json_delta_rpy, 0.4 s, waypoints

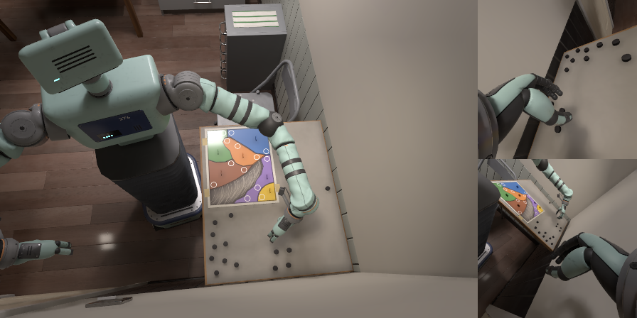R 401 -197 359, 0 1 -100, 27 96 1, 15, tips 13 25 105, 18 53 105, 3 54 105. L 509 416 104, 0 -1 -100, -60 80 -1, 37, tips 13 -15 105, 20 -64 105, 5 -66 105. Base. Camera 572 207 1137, -33 15 -93, 30 95 4

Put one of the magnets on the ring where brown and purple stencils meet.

{"right": {"position": {"x": 0.1, "y": -0.4, "z": 0.0}, "thumb": {"thumb_x": 0.1, "thumb_y": 0.7, "thumb_z": -0.5}, "middle": {"middle_x": 0.0, "middle_y": 0.1, "middle_z": 0.0}}, "left": {"position": {"x": 72.4, "y": -9.7, "z": -61.9}, "rotation": {"roll": -0.2, "pitch": -1.1, "yaw": 25.1}, "grip": 0.35, "thumb": {"thumb_x": 0.0, "thumb_y": -4.8, "thumb_z": 0.0}, "index": {"index_x": 0.0, "index_y": 5.0, "index_z": 0.0}, "middle": {"middle_x": 0.0, "middle_y": 5.9, "middle_z": 0.0}}}
